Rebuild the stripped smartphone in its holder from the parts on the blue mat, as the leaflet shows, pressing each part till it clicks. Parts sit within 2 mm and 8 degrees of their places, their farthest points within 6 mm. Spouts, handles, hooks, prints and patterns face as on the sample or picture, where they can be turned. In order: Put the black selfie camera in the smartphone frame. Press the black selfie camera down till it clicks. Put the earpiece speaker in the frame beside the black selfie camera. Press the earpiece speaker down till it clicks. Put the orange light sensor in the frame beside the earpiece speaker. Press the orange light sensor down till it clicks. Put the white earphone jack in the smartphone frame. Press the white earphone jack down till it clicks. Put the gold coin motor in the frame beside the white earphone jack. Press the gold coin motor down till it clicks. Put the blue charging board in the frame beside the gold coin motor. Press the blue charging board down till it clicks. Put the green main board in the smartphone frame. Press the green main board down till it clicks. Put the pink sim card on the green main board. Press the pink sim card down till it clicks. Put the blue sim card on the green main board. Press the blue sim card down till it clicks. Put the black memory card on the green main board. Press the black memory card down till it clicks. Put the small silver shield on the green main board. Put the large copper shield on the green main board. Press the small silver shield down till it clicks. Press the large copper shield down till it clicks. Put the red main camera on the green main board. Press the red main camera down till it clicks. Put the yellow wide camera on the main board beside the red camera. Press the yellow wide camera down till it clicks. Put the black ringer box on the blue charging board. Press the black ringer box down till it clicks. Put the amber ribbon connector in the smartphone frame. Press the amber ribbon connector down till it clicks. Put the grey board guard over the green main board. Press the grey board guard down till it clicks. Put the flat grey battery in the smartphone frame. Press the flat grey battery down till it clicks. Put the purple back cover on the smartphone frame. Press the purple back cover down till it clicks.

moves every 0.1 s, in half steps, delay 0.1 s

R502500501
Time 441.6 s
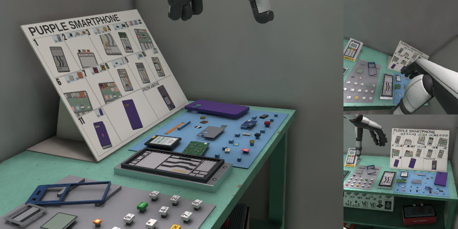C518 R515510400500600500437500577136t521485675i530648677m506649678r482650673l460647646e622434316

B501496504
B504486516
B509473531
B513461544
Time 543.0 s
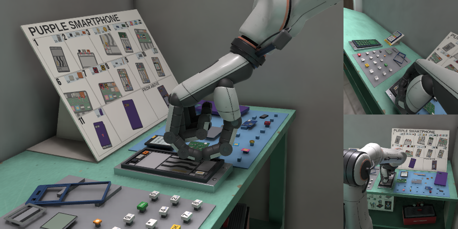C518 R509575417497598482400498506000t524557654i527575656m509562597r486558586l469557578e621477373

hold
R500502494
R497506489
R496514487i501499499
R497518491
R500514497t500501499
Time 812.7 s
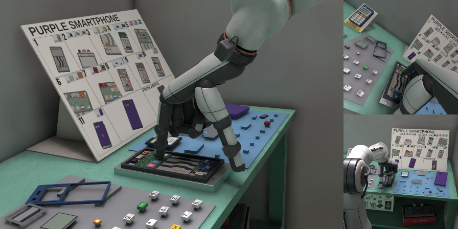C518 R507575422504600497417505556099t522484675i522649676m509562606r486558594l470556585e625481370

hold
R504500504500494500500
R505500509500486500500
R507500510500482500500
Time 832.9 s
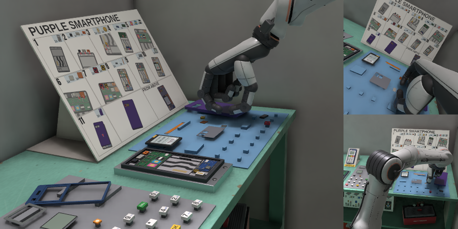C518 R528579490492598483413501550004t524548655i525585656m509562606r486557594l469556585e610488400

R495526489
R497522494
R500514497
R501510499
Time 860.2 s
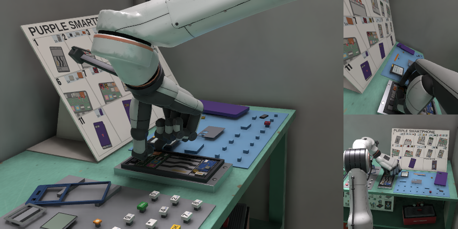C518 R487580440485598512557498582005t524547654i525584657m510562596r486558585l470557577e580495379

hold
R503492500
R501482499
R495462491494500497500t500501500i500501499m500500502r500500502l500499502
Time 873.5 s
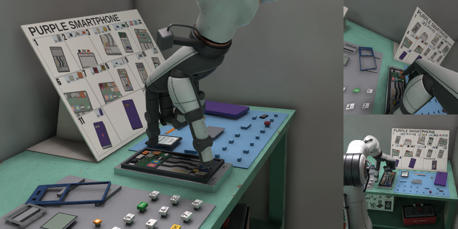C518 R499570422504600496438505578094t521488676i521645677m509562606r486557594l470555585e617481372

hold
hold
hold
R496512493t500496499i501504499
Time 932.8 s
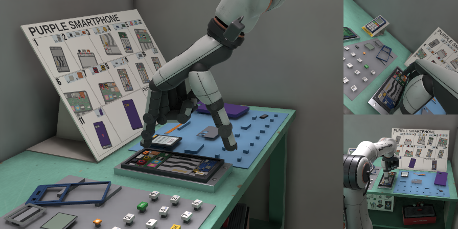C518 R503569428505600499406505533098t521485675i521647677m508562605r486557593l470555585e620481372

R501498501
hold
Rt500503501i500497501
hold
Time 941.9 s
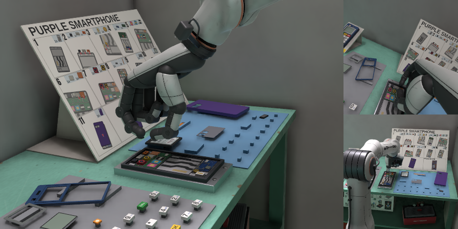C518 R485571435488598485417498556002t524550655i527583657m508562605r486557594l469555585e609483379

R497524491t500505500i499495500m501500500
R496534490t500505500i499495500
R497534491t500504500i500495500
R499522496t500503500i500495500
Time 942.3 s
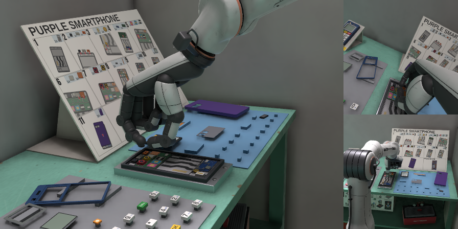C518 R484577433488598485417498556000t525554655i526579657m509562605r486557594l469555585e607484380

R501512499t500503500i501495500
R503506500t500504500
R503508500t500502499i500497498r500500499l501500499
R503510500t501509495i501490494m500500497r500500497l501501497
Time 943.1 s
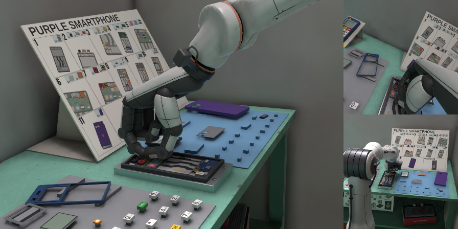C518 R484581433487598486417497556000t525559652i527573655m509561601r486557590l470556581e606484380

Ri504481489r500501496l501501497
Rm500500496r500501496l500501497
Rm500500496r500501496l500501497
R504528496m500500496r500501496l500501497
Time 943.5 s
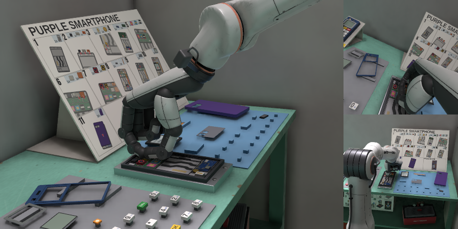C518 R483581433486598486417496556000t525559652i527573655m509561595r486558585l470558577e606484380

R504510496m500501496r500501496l500501497
R507488499t503519491
R525466518500502500500t502512494i502487493m500500502r500500501l501499501
R546448539t501500498i500500497m500497506r500499506l501497504
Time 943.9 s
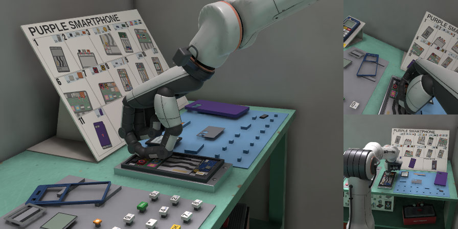C518 R485579434488598485417498556000t524559653i527573656m509562591r486559581l469559573e608483380

R562460557501504501500t500492501i498509500m500500513r500498512l500498507
R571482568501506501500t499491502i495510501m499501512l500499505
R575496572501506501500l500499503
R575498570501506501500r499501502l500500502
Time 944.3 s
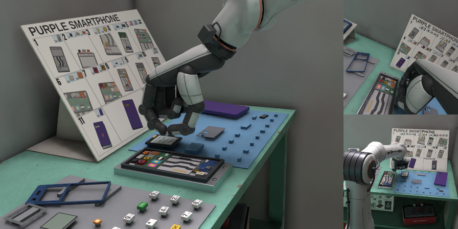C518 R496572445486598487419496558000t525553654i526581656m509561602r486557591l469557580e614482378

R576498571501508501500t500499500m500500501l500500502
R576500571503508500500l501500502
R573500571504508502500l501500502
R573500571501508501500
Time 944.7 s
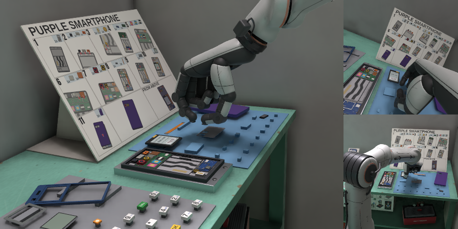C518 R514572463483598489423493563001t524550655i525584657m509562605r486557594l470556582e619482378

R576500571501506501500l500499502
R575500572503506500500
R573500571504508502500
R573500571503508503500
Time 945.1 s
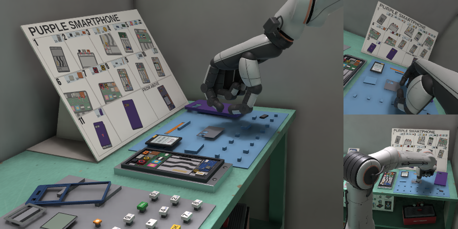C518 R529572477481598491426491566001t524550655i525584657m509562606r486557594l470555584e620482380

R575500570501508501500
R572500570503508500500
R571502568503506500500
R562508559501506501500
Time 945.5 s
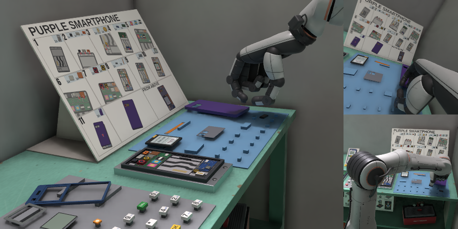C518 R545572493478597494430489570001t524550655i525584657m509562606r486557594l469555585e620482385

R551514548
R537518533503502500500
R521518519i501500500m499500500
R510514507
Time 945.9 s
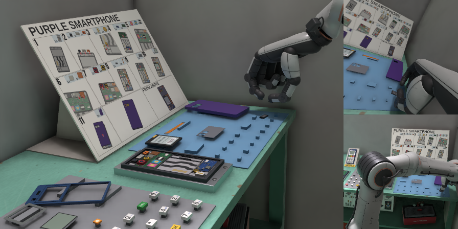C518 R556575504477597495432487572001t524550655i525584657m509562606r486557594l469555585e621484392

R504510504
hold
Rl501501500
Ri499500500m501500500
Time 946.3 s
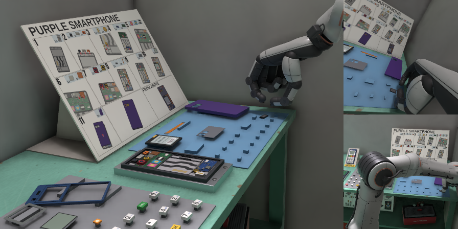C518 R557577505479598498432486572001t524550655i527584657m508562605r486557594l469555585e620484392

hold
hold
R497508494
R492516488
R486522486
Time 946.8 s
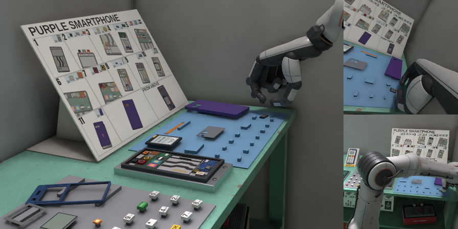C518 R557579504478598497432487572001t524550655i526584657m509562605r485557594l470556584e620484392

R486524486
R492522491l500499500
R497516497
R500510497
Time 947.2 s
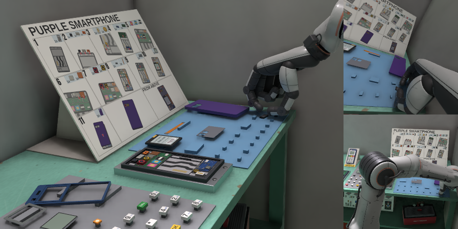C518 R555583502477597496432487572001t524550655i526584657m509562605r485557594l470556584e620484393

R500508497
hold
R501502499
Rt500502500i500497499
Rt500504501i500494500
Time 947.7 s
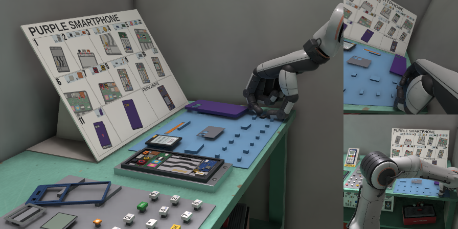C518 R555585502477597496432487572001t524550654i526584657m509562605r486557594l470555585e620485394

hold
Rt500503501i501495500
Rt500500499i501498498m500500499
Rt500501498i501497497m500500496r500500496l501501497
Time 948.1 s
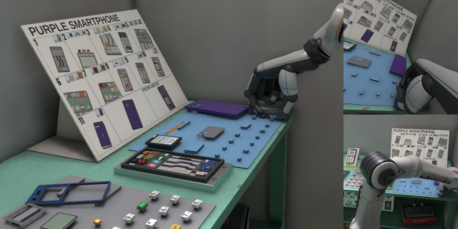C518 R555585502477597496432487572000t525553655i526581658m509561605r486557594l470555585e620485394

Rm500499495l501501496
Rm500500495r500500496
Rt500501500m500500496r500500496l500501496
hold
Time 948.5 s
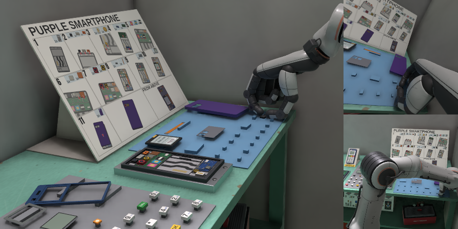C518 R555585502477597496432487572000t524552654i526581657m509561600r486557589l470556581e619485394

Rm500501497r500501497l500501497
hold
R499498499
R500494500m500500499r500501499
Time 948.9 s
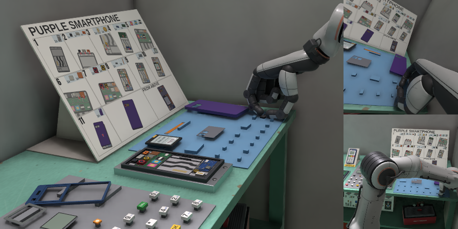C518 R555585502477597496432487572000t524552654i526580657m509562597r486558586l469557577e619485394

R500488500
R500482500
R494466494t501503499
R488450484499498499500
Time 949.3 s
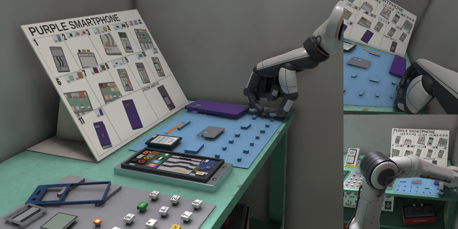C518 R555583502477597496432487572000t524552654i526580656m509562596r486559585l469557577e620484393

R475450460500496497500
R462460434500496497500m500500501
R455478421497494497500
R452490415497492497500
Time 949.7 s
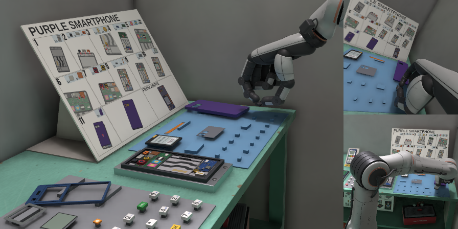C518 R548573491479598495430488571000t525552655i526580657m509562596r486559585l469557577e621482382

R454498414497492497500
R452498413497492497500
R454498414497492497500
R454500417496492498500
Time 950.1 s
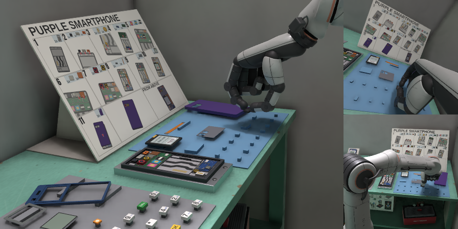C518 R539573475481598493426491567000t525552655i526580657m509562596r486559585l469557577e623481374

R454500417496492498500m500500499
R452498415496490498500
R452498413497490497500
R455500416497492497500
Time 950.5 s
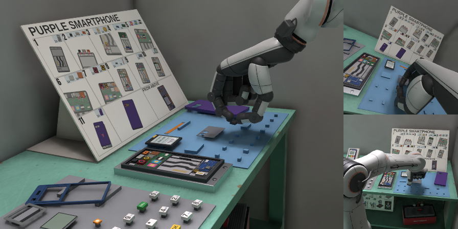C518 R527573454484598490422494562000t525552655i526580657m509562596r486559585l469557577e628481367

R454498414496492498500
R455498418496492498500
R458502424497494500500
R461508430497494500500
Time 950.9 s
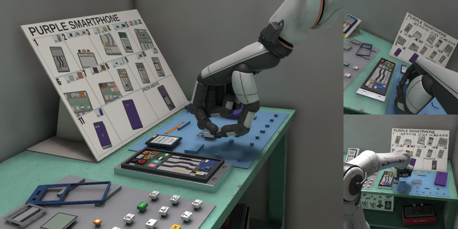C518 R518573437487598488419497558000t525552655i526580657m509562596r486559585l469557577e631481365

R470512446
R478516460497498500500
R489516477
R496514490i500498500
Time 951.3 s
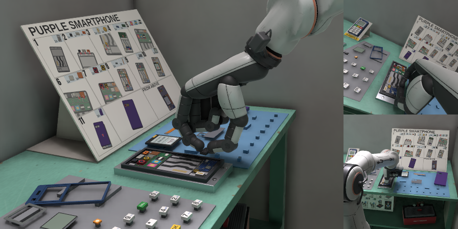C518 R511575425488598487417498556000t525552655i526580657m509562596r486559585l469557577e631481366

R500508497
hold
hold
hold
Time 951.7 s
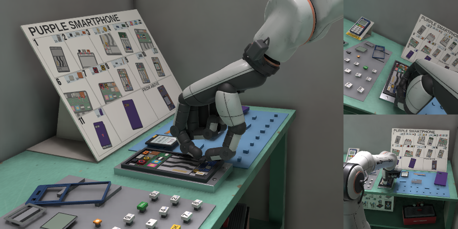C518 R510578423488598486417498556000t525552654i526580658m509562596r486559585l469557577e630481366

hold
R500504500
R499510501
R500514500
R500512500
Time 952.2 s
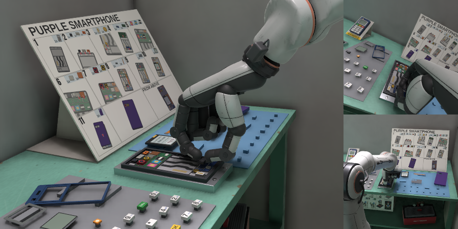C518 R510579423488598486417498556000t525552654i526580658m509562596r486559585l469557577e630481367

hold
hold
hold
Rt500502499i500498499m500500501l501500501
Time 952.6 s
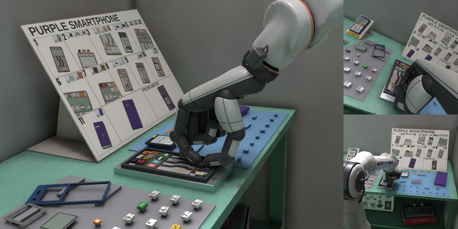C518 R510580423488598486417498556000t525552654i526580658m509562596r486559585l469557577e629481367

Rt500501500i500499500l500500501
Rt500499500i500501500m500500499l499500500
Rt500498500i500502500m500500499l500500499
Rt500497500i500503500
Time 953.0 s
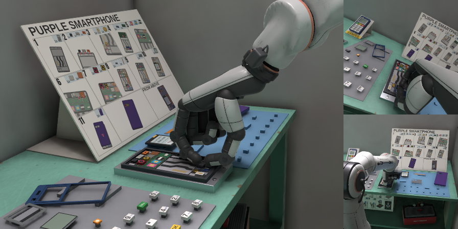C518 R510580423488598486417498556000t525552655i526581658m509562595r486559585l469557578e629481367

Ri500504500m500500503r500500503l501500502
Ri500502499m500501505r500499506l501499505
Rm500500508r500499507l501498505
Rm500500507r500498504l501498504
